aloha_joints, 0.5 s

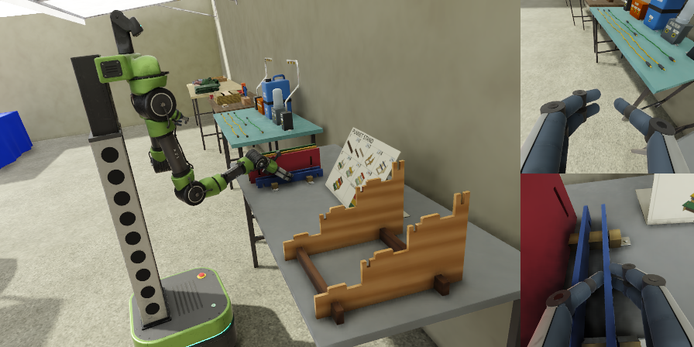R joints -18 4 98 27 -46 88, 651 -51 42, 76 -11 -64, -14 -99 -1, 2, tips 0 -9 144, 12 10 146, -12 10 146. L joints 82 6 137 59 -99 79, 282 648 271, 44 69 -57, 85 -53 0, 19, tips 0 18 146, 12 -18 146, -12 -17 147. Torso joints 518. Base. Camera -17 -1588 692, 30 89 -35, 93 -36 -12
[1.433, 0.098, 2.393, 1.028, -1.733, 1.379, 0.15, 0.000, 0.018, 0.146, 0.012, -0.018, 0.146, -0.012, -0.017, 0.147, -0.306, 0.075, 1.710, 0.468, -0.811, 1.537, 0.02, 0.000, -0.009, 0.144, 0.012, 0.010, 0.146, -0.012, 0.010, 0.146, 0.518, 0.000, 0.000, 0.000]

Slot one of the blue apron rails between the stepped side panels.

[1.433, 0.098, 2.393, 1.028, -1.733, 1.379, 0.15, 0.000, 0.018, 0.146, 0.012, -0.018, 0.146, -0.012, -0.017, 0.147, -0.306, 0.088, 1.787, 0.433, -0.894, 1.591, 0.00, 0.000, 0.018, 0.128, 0.012, -0.013, 0.134, -0.012, -0.012, 0.134, 0.518, 0.000, 0.000, 0.000]
